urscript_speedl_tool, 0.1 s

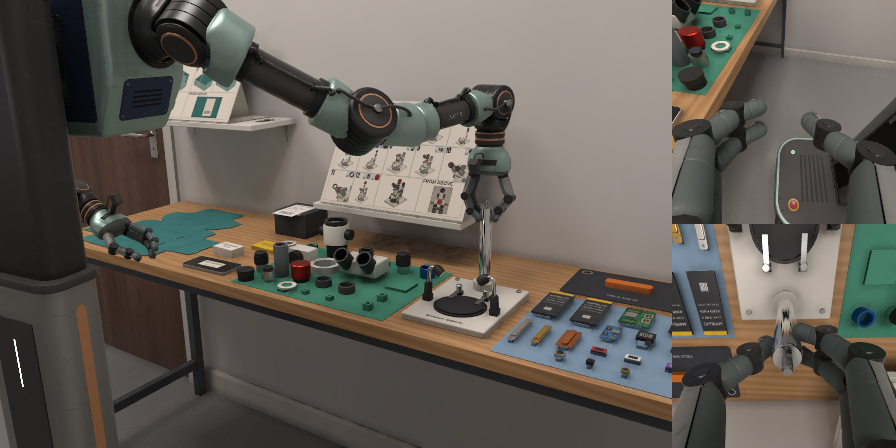R 309 350 1290, 0 100 0, -83 0 56, 14, tips 0 -16 145, 12 15 146, -12 15 146. L -446 430 1350, 77 47 -43, -48 0 -88, 30, tips 0 24 145, 12 -23 146, -12 -23 146. Base. Camera 532, -1 27 96, 100 3 0

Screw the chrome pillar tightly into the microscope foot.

speedl(in_tool([-0.002, 0.004, 0.005, 0.00, 0.03, 1.98]), a=5) # right
rq_move(255) # right
set_thumb([0.000, 0.000, 0.000]) # right
set_index([0.000, 0.000, 0.000]) # right
set_middle([0.000, 0.000, 0.000]) # right
speedl(in_tool([0.000, 0.000, 0.000, 0.00, 0.00, 0.00]), a=5) # left
rq_move(195) # left
set_thumb([0.000, 0.000, 0.000]) # left
set_index([0.000, 0.000, 0.000]) # left
set_middle([0.000, 0.000, 0.000]) # left
set_base([0.000, 0.000, 0.00])
